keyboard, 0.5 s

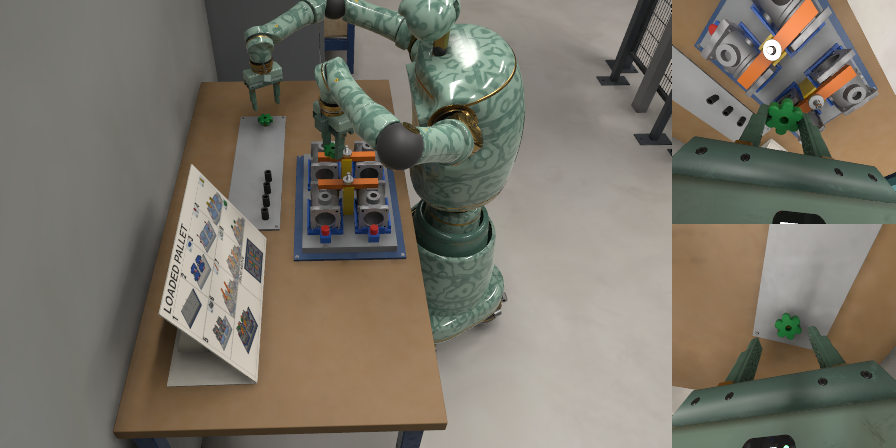R -219 1018 1521, 1 100 0, -87 1 -49, 66. L -7 903 1144, -1 100 1, 58 2 -82, 43. Base. Camera 1104, 0 72 70, 100 0 0

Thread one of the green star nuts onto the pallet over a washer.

R> a6 f4 i1 L> d34 f10 s36 q1 x10
